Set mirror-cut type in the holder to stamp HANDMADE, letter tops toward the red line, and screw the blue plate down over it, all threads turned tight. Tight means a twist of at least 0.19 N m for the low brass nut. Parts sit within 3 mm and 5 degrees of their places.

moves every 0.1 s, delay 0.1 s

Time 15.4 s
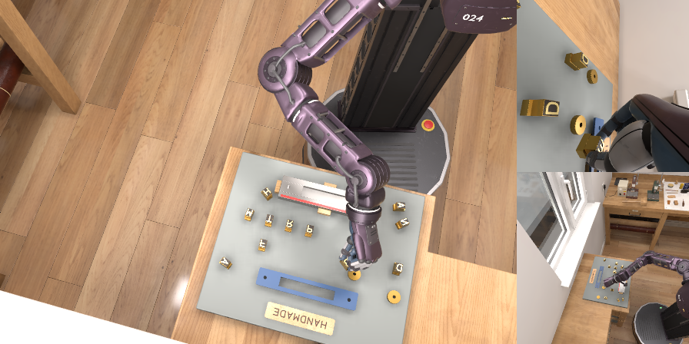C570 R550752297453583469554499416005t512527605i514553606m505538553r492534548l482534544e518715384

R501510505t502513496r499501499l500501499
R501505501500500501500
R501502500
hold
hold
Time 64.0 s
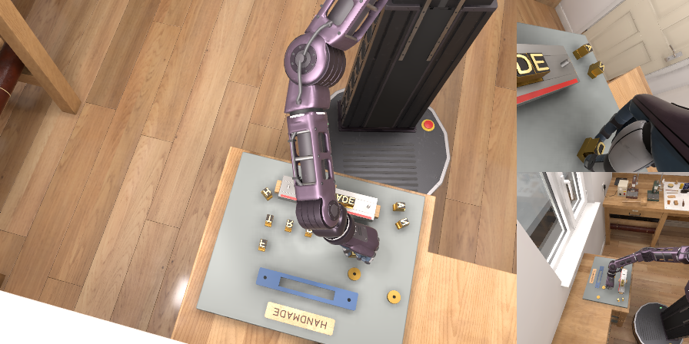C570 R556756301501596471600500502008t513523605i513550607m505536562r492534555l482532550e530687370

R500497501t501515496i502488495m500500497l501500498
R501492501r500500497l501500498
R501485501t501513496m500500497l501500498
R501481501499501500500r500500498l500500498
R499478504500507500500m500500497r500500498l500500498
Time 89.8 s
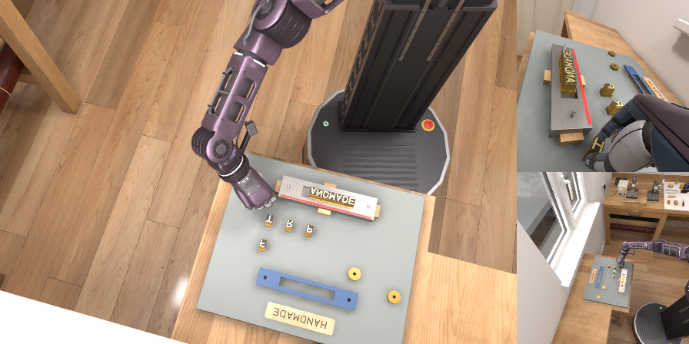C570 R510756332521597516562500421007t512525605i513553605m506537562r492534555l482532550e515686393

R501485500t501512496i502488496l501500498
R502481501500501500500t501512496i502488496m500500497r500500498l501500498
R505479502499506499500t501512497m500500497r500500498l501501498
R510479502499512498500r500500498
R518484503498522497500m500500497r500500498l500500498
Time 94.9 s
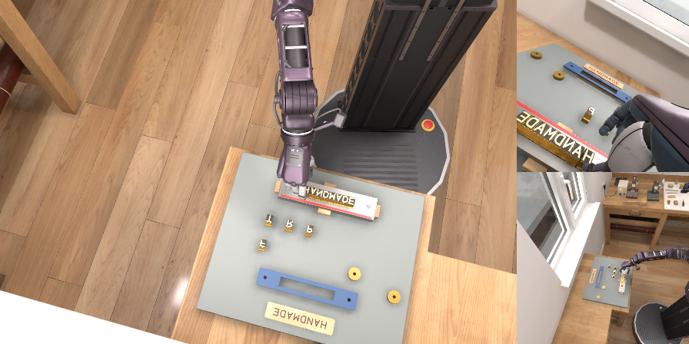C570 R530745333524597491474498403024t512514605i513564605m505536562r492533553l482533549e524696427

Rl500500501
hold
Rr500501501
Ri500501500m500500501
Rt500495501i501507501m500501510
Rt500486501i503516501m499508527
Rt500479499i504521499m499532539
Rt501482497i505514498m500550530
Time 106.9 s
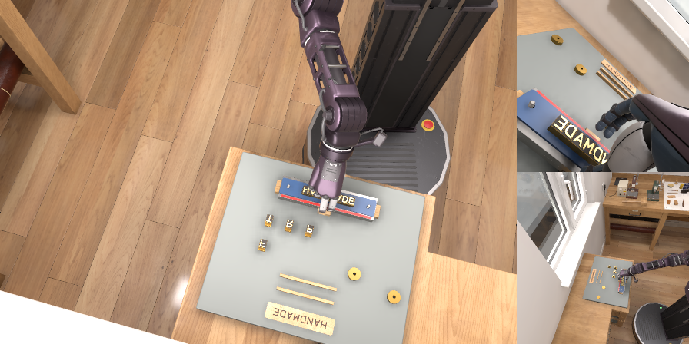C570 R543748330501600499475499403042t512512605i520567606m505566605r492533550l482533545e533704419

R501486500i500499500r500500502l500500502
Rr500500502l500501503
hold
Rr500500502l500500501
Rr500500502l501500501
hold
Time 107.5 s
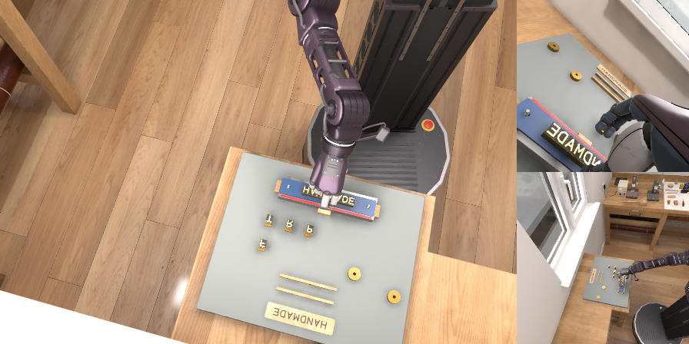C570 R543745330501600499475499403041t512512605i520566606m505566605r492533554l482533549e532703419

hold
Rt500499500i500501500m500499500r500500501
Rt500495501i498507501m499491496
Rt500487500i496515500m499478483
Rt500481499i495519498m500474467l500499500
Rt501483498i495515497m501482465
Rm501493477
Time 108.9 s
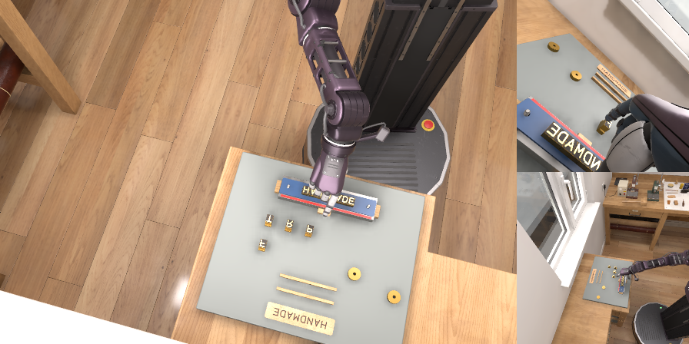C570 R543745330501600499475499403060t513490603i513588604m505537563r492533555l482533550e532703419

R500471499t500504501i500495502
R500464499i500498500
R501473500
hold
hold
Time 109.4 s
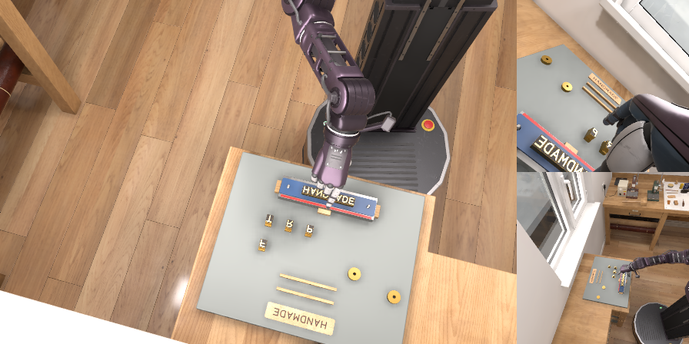C570 R542733330501600499475499403052t513495605i513581606m505537563r492533555l482533550e529701417

hold
B501501500
B507507501
B518517502
B528526504
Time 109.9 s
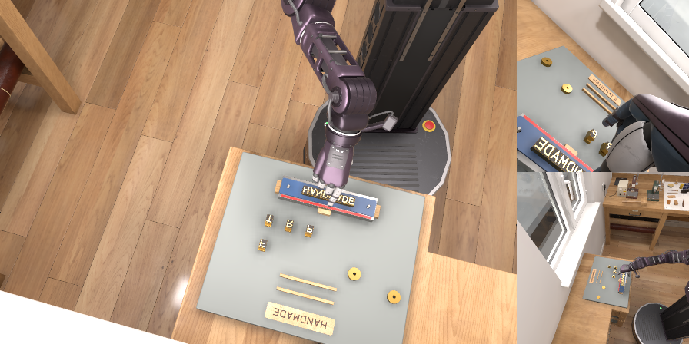C570 R545732328501600498475499403051t513495605i513580606m505537563r492533555l482533550e532701413

B531530504
R503500496 B527527504
B517516502
hold
hold
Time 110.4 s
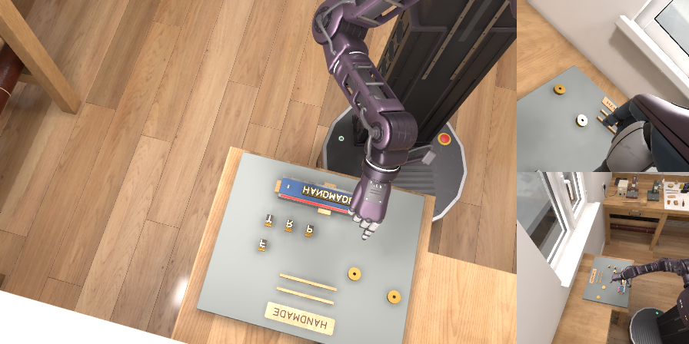C570 R558732314500600499476499403051t513495605i513580606m505537563r492533555l482533550e542701402

hold
hold
hold
hold
hold
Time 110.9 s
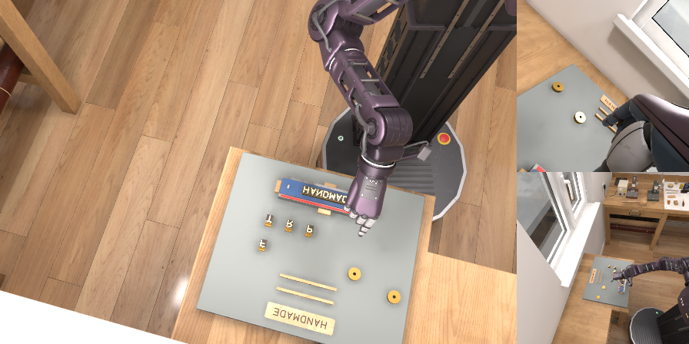C570 R557732315501600499476499403051t513495605i513580606m505537563r492533555l482533550e542701402

hold
hold
hold
hold
R504500493500494500500t499511500i499493499
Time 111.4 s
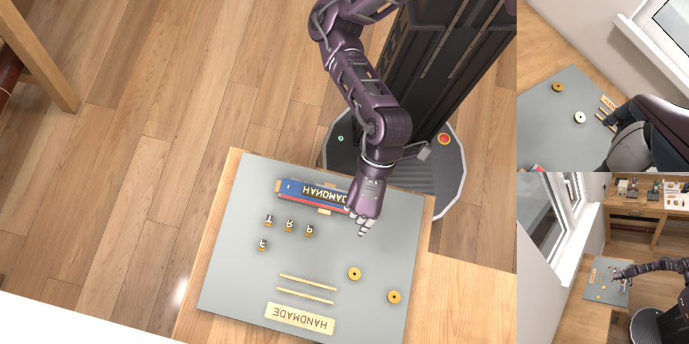C570 R557732315501600499476499403051t513495605i513580606m505537563r492533555l482533550e542701402

R508500485500486500500
R513500474500474500500t500510500
R518501466501466500500t500501500i500502500
R519506461500462500500t501504500i501497500m500500499r500500499
R520514460500461500500t500501500i500497500m500499500r500501500
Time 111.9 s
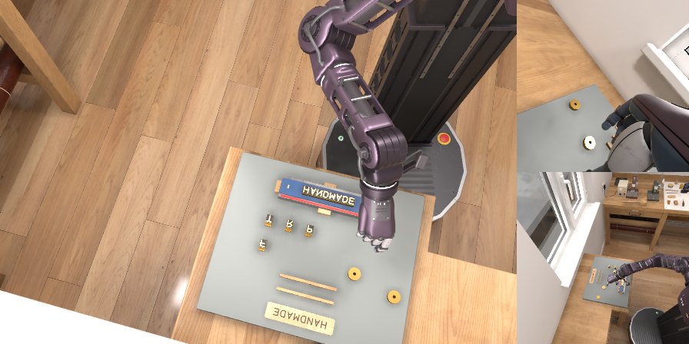C570 R563734302500600500520500402037t513506605i513574606m505537562r492533555l482533550e536696388

R520526461500461500500i500499499
R520534461500461500500t500502500i500497500r500500501e518496447
R519539462499462500500t500503500i500496500m500500499r500499500e530498444
R518537464499465500500t500501500i500498500m500501500e539495442
R516530470499471500500t500502500i500496500r500500499e539491446
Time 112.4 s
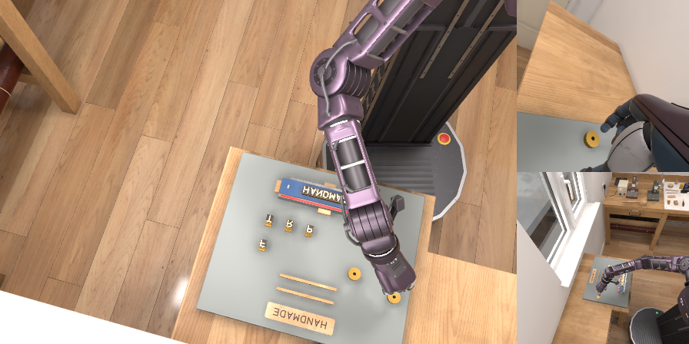C570 R572750284500600501575501433031t513509605i513569606m505536562r492533555l482533550e546693361

R512521479499478500500t500500499i500501500r500501500
R507511490499488501500i500501500
R503504497
hold
R500499501500500500500
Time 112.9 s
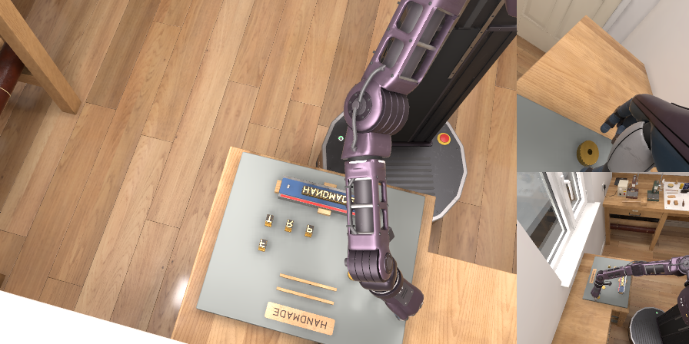C570 R575755278500600500586500450031t513509604i513569605m505537563r492534555l482533550e555690349

hold
hold
R501503501t500506501i500495500
R501506501
R501507501t500505500i500495500
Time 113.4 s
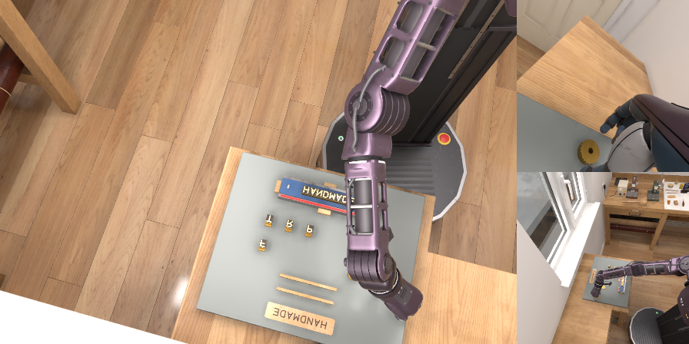C570 R575757278500600500587500450025t513513605i513566606m505537563r492534555l482533550e556690349

R501507501t500504500i500494500
R500505501t500504500
R500503501t500504500i500494500
R500502501t500505500i500494500
Rt500505500i500493500
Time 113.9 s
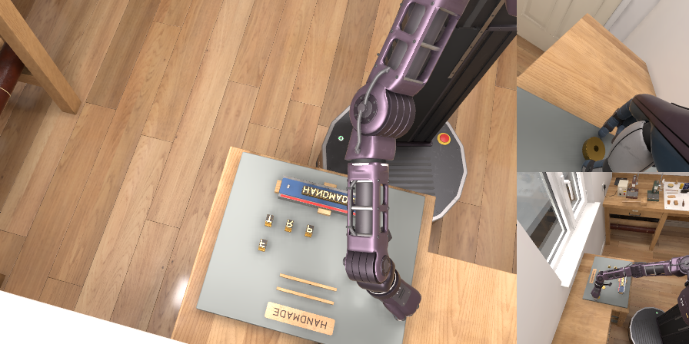C570 R576759278500600500587500450018t513519605i513561606m505537563r492534555l482533550e558689348

Rt499505500i500492500
R499502501500500501500t500506499i501491499
Rt500505500i501490499
R499502501t500501500i500493499
R499498501t500504498i501488497m500500499r500500499
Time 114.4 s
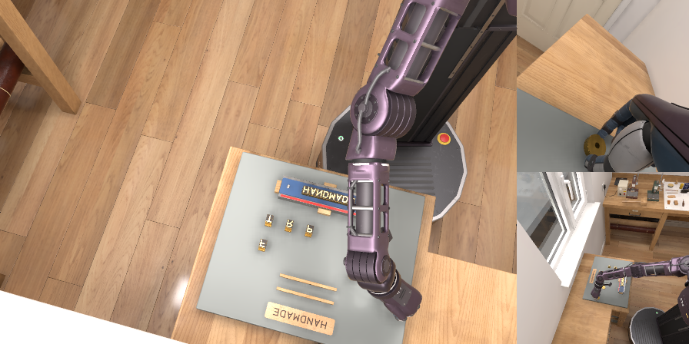C570 R576758278501600500587499450012t513523605i512558607m505537563r492534555l482533550e558689348

R499494501t501507497i502486496m500500497r500500497l500500498
R500486501t501509497i502489497l501500498
R501481503t501510498i501491498m500500497
R499478510m500500497r500500498l501500498
R497479519r500500498
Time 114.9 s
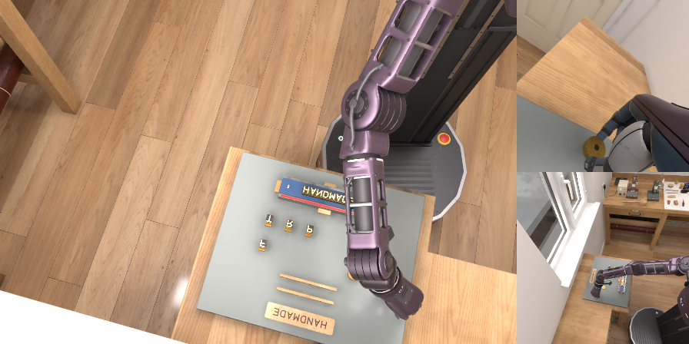C570 R575752279500600500586500450011t512522604i513555606m505537558r492534552l483533547e552690352

R494484533500499500500
R491489544m500500497r500500498l500501498
R489495549
R489499550
R490501550500499499500m500500499r500501499l500501499
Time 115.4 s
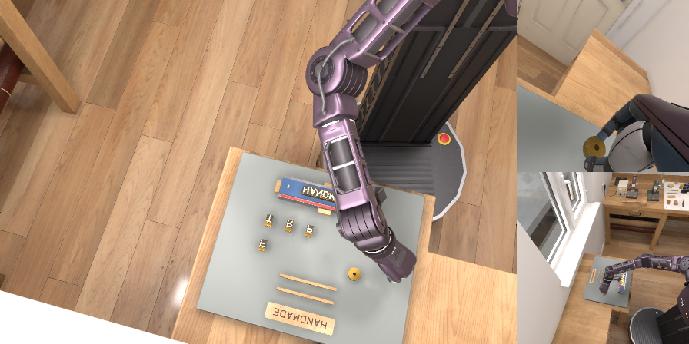C570 R570748298499600500587500450011t512522604i512555606m505537555r492534550l482534545e537692372

R490503551
R489503550
R490504547501499500500r499501499
R492503537
R495502525
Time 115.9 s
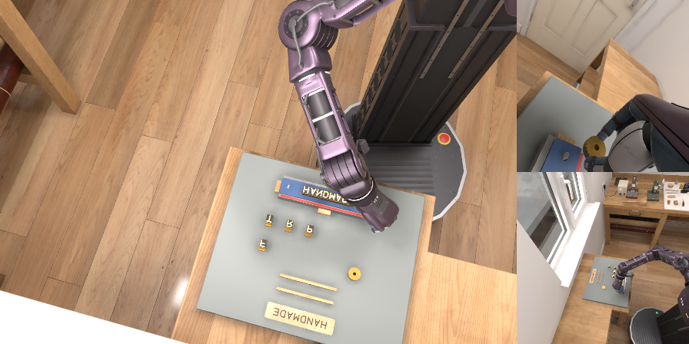C570 R565749321500600500588500452011t512522604i512555606m505537554r491535548l482534544e526687391

R498500512
hold
R501500500
hold
hold
R501502500
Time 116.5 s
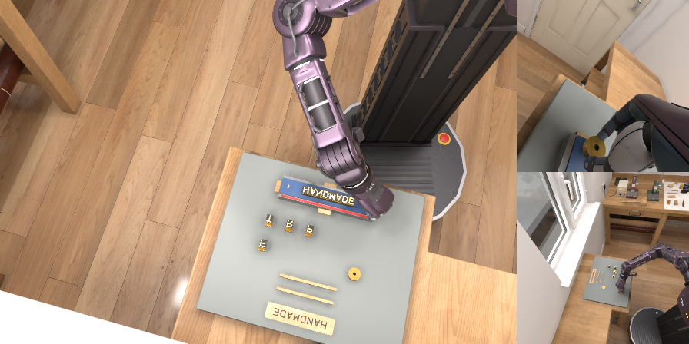C570 R564749325500600500588500452011t512522604i512555606m505537554r491536548l482534544e525685394

R501503500
R501504500
R501504500
R501504501
R501504500
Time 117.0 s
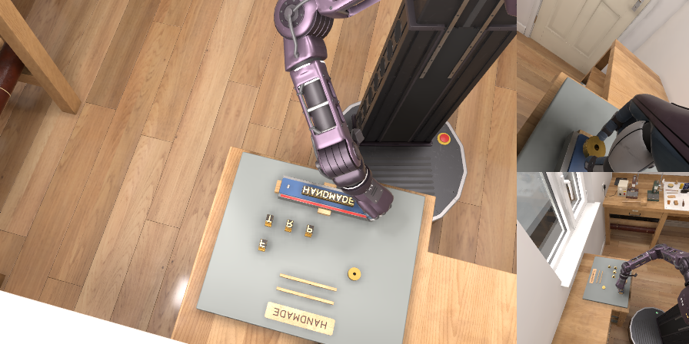C570 R564751325500600500588500452011t512522604i512555606m505537554r491536548l482534544e526686394

hold
R501501500500501500500
R501500500500505500500
R501500500500512500500
R501500500500521500500
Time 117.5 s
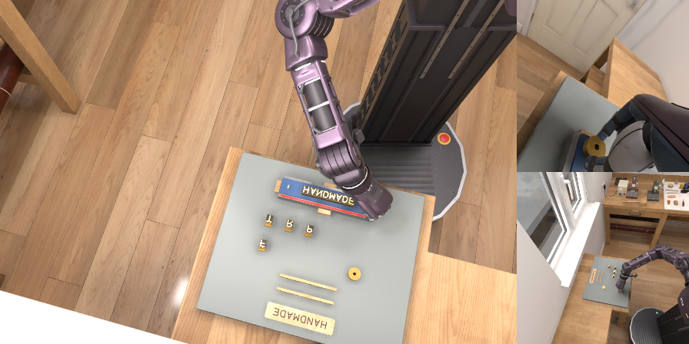C570 R564752325500600500584500446011t512522604i512555606m505537554r491536548l482534544e526687395

R501500500500528500500
R501500500500532500500
R501500500500533500500
R501501500499533500500e530526528
R501501500499533500500t503509498
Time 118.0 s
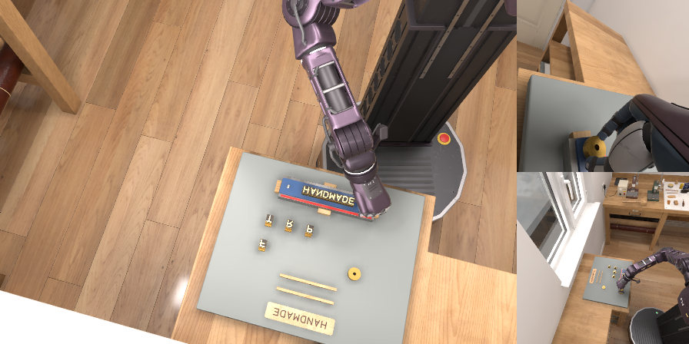C570 R564752325500600500546500411011t511522604i513555606m505537554r491536548l482534544e532693406

R501500500500534501500
R501500500501534501500
R501501500501534501500
R501501501500532500500
R501501501500525500500
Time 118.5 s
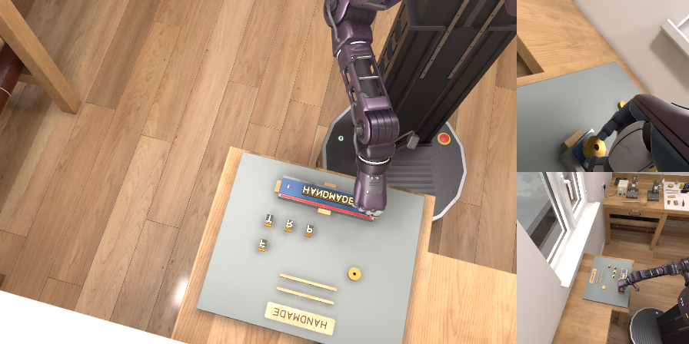C570 R564752325500600500492500400011t512522604i513555606m505537554r491536548l482534544e555707414

R501501500500517500500
R501501500501509501500
R501500500
hold
hold
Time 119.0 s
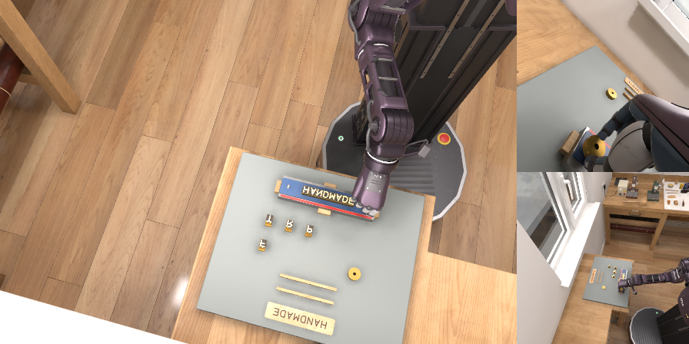C570 R564752325500600500476500403011t513523604i513555606m505537554r491536548l482534544e563709415

R496500501t501505499i500495499
R492500500t500501500i500500501
R488500497t500498500i500502500
R491499492t499496500i500504500
R509499489t500495500i500507499m500500502r500500501l500500501
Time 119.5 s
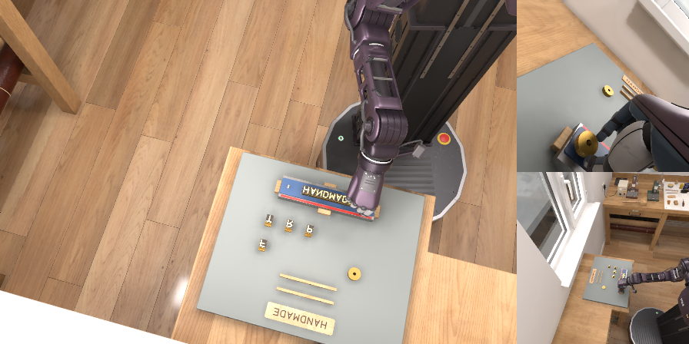C570 R560752324500600500476500403014t513521605i512557606m505537554r491536548l482534544e560709414

R526500491t500498500i500504499r500500503
R529500504m500498504r500500503l500499505
R518499517t505506500i500499500m500500505r500499505
R494500521i500499500m500500505r500498503
R474500514t500501500m500500502r500499503l501499502
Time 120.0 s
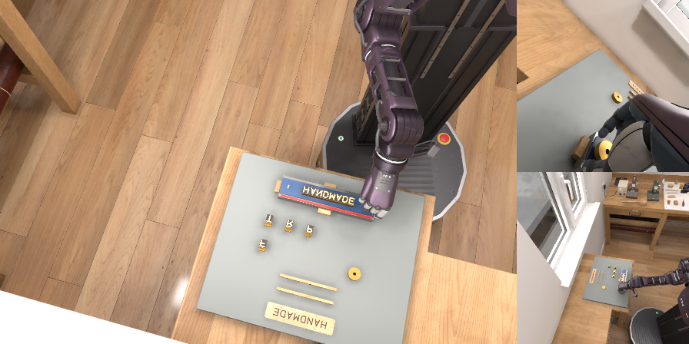C570 R567752327500600500476500403018t513519605i513562606m505536560r491534554l482533549e565709417

R471501497m500500502
R484501483i499492499
R510500478i500497499
R528499485i500499500
R529500504
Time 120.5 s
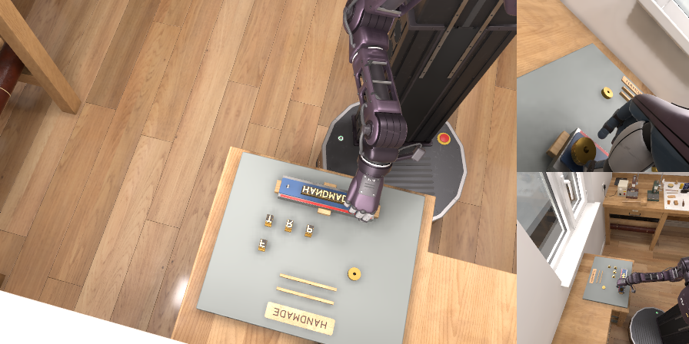C570 R565752322500600501476500403022t507513605i513559605m505536562r491534555l482532550e563710412

R518499517t507506500
R493500521
R474500514
R472501496
R485501483i499493499
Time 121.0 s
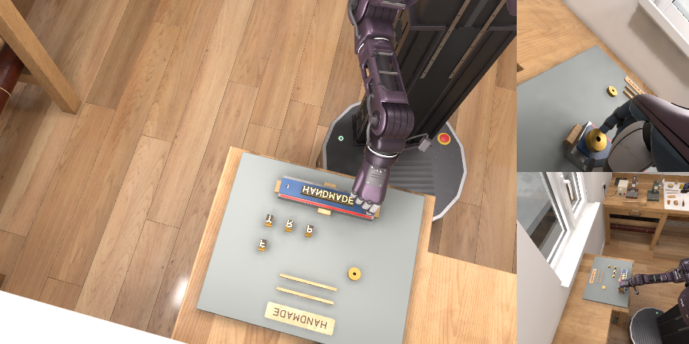C570 R560752326500600500476500403016t513519605i513560606m505536562r491534555l482532550e561708417

R509499478
R528499486
R529500503t501501500
R518499517t507505500
R493500521
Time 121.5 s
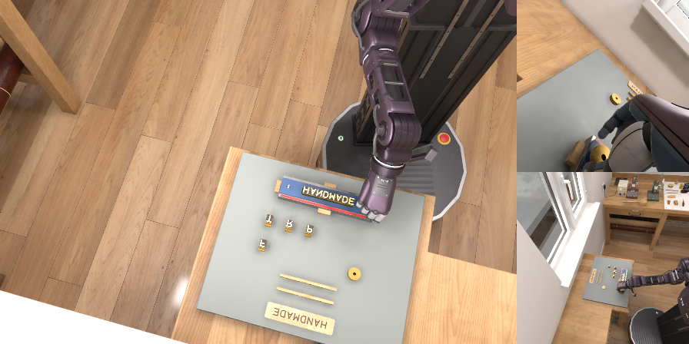C570 R568752325500600500476500403017t512518605i512559605m505536562r491534555l482532550e566710415

R474500514t500501500
R471501497
R484501483
R509500478
R528500485
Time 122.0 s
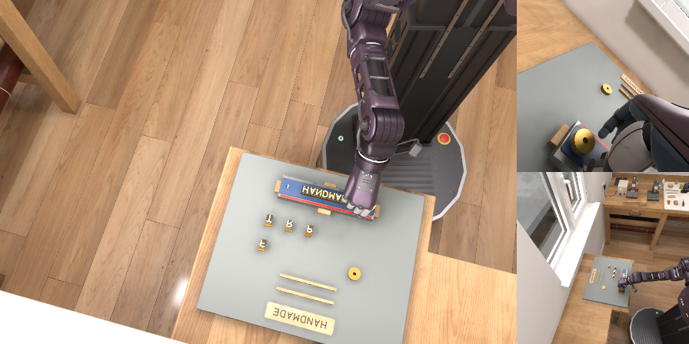C570 R561752323500600500476500403017t511518605i512560605m505536562r491534555l482532550e561709413

R530500504t502501500
R517499517t508505500
R492500522
R474500514t501501500
R472501497
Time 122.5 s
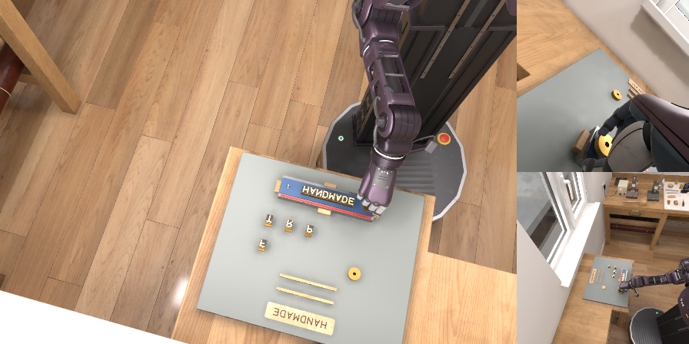C570 R564752328500600500476500403020t513519605i513566606m505536562r491534555l482532550e562708418

R484501483t499500500
R509499479
R528499485
R529500503
R518499517t507506500
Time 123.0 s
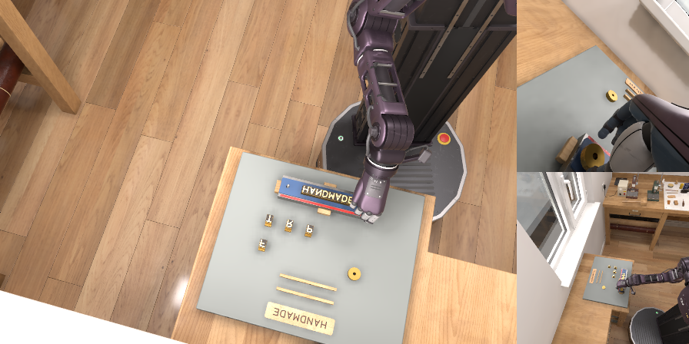C570 R567752323500600500476500403020t510515605i512560605m505536562r491534555l482532550e565710412

R493500521
R474500514t501501500
R472501496i500499500
R484501483i500493499
R509500479e503506479
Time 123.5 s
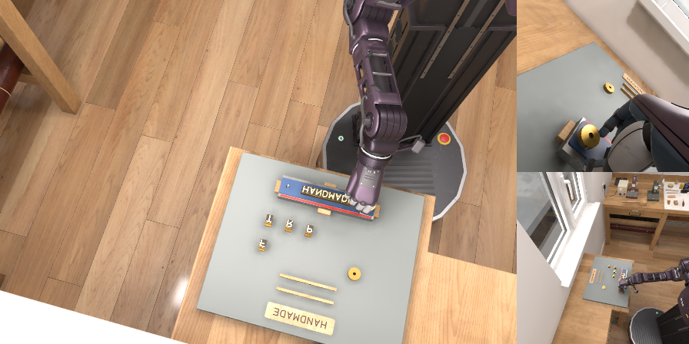C570 R560752325500600500476500403017t513519605i513560605m505536562r491534555l482532550e560708415

R527499486i500499500
R529500504
R518499517t507506500
R493500521
R474500513t501501500
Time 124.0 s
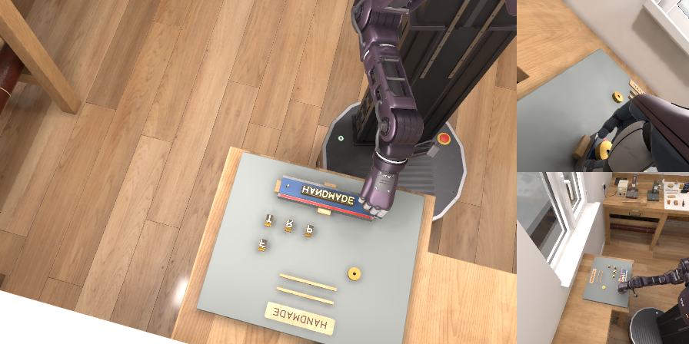C570 R567752327500600500476500403017t513519605i513561606m505536562r491534555l482532550e564709417

R472501496
R484501483t499500500i499493499
R509499479
R528499486
R530500504
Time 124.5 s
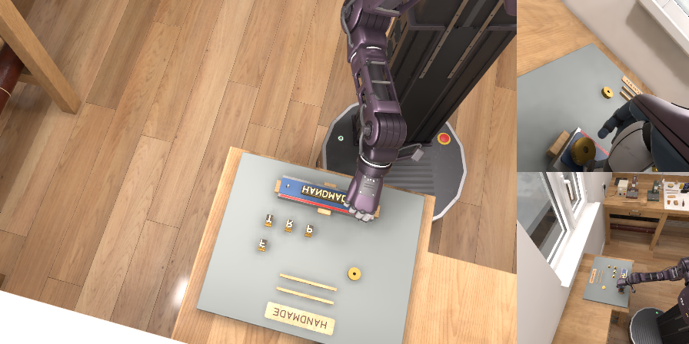C570 R563752322500600501476501403021t506514605i513559605m505536562r491534555l482532550e562710412

R518500517t508506500
R493500521
R474500514t501501500
R473500501
R484501493
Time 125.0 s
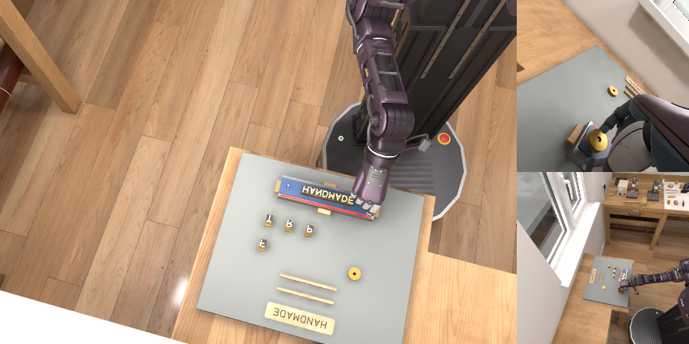C570 R561752328500600500476500403017t513519605i513562606m505536562r491534555l482532550e560707418

R496500490
hold
hold
hold
hold
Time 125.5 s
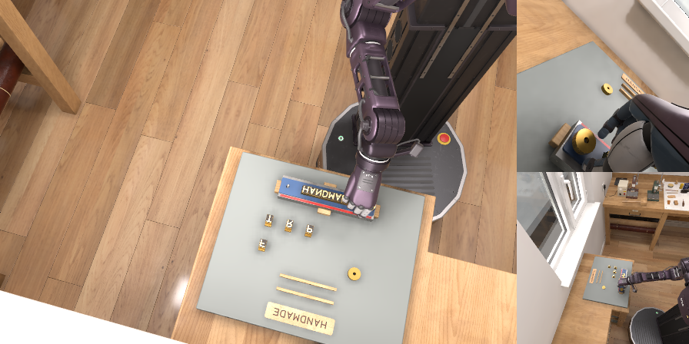C570 R560752325500600500476500403016t513519605i513559605m505536562r491534555l482532550e559708415

R499500496
R500500491
R514499488
R528500491
R529499505
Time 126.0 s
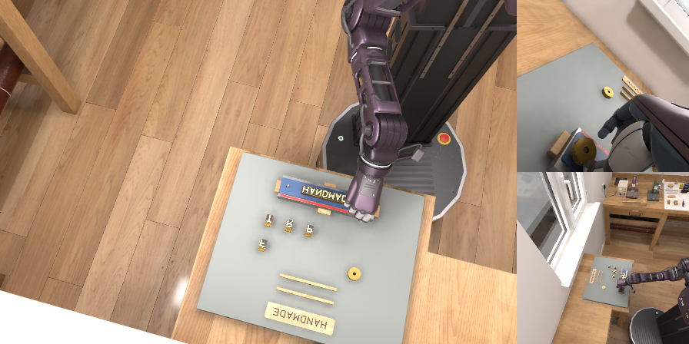C570 R563752323500600501476501403021t507514605i513559605m505536562r491534555l482532550e562710412

R518499517
R493500521t503504499
R474500514t501501500
R471501497
R483501483t499500500i499492499
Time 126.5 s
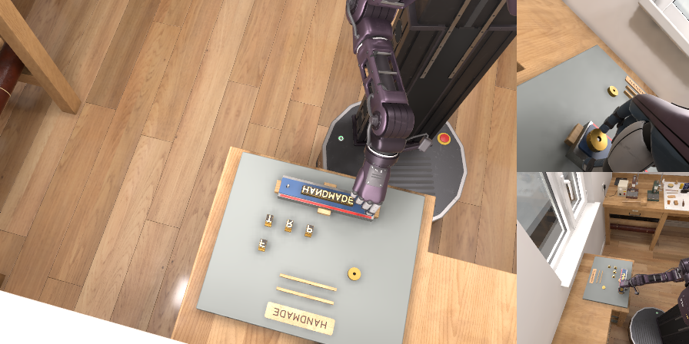C570 R561752328500600500476500403017t513519605i513562606m505536562r491534555l482532550e559707417

R509500478
R528499486i500499500
R530500504t501500500e515504504
R518499517t507505500
R492500521
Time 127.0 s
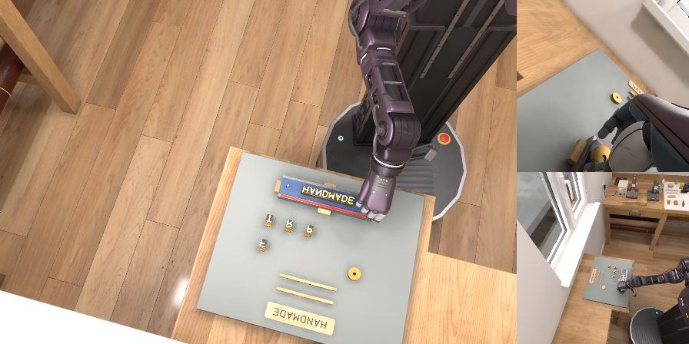C570 R568752325499600500476500403017t512518605i513559605m505536562r491534555l482532550e563709415

R474500514t501501500
R471501497i499498500
R484501483t499500500i499492499
R509499478
R528499486i500499500
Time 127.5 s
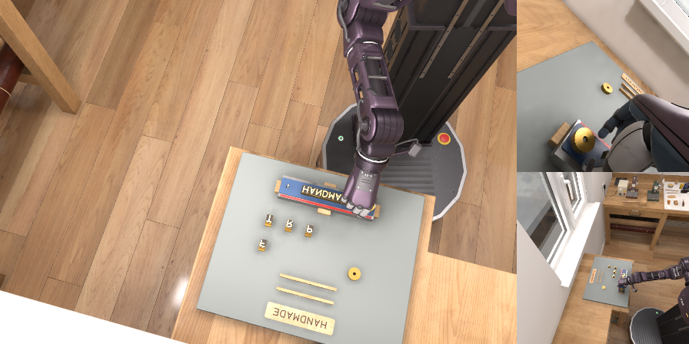C570 R561752323500600500476500403017t512518605i513559605m505536562r491534555l482532550e558708413

R529500504
R517499517t506505500
R492500521
R474500513
R471501497
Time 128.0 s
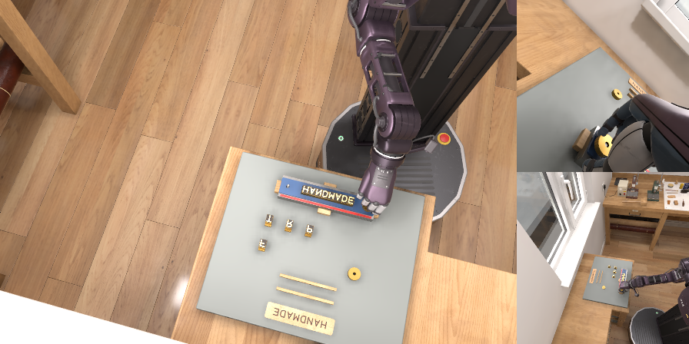C570 R564752328500600500476500403020t513519605i513567606m505536562r491534555l482532550e560708418

R484501483i499492499
R509499479
R528499485i500499500
R529500504
R517499517
